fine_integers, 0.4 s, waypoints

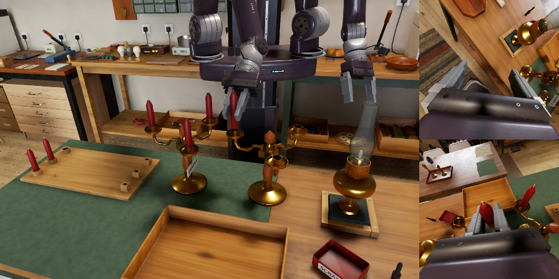R 521 -95 298, 77 -29 -56, -35 -94 1, 23. L 301 313 235, 55 5 -83, 43 -87 23, 94. Base. Camera 1247 -93 633, -87 -8 -49, -6 100 -5
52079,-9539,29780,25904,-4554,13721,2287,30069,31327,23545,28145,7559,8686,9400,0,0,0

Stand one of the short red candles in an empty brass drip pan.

54980,-3737,26904,26498,-3350,13918,3,30075,31329,23535,28143,7547,8698,9400,-2,-8,-1
